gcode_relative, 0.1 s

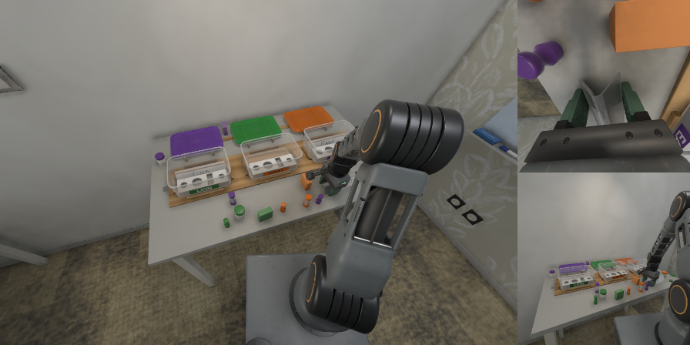R 431 -129 4, 0 0 -100, 94 34 0, 53. Base. Head -2 52. Camera 15 164 642, 61 -2 -79, -3 -100 0

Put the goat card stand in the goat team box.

G91 G1 X2.2 Y3.6 Z17.3 A0.2 B0.1 C0.0 S47.7
